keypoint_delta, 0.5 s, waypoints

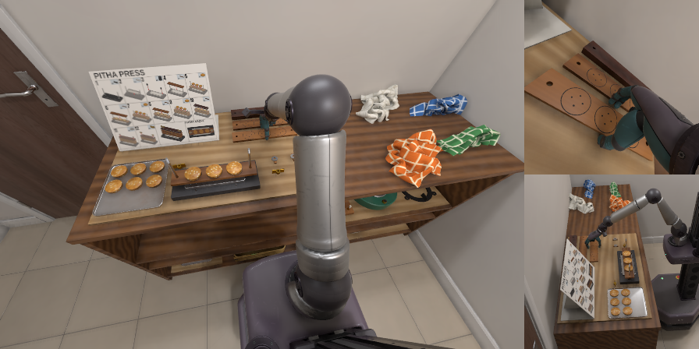R 15 567 679, 0 100 1, -17 -1 99, 66, tips 15 7 124, 24 88 125, 6 87 125, -10 40 66, -22 39 59. Base. Camera 599, 0 80 61, 100 0 0

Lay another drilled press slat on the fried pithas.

R500508498496500522502500482t500506500i500494500m501495500r500500499l500500500 B500500500
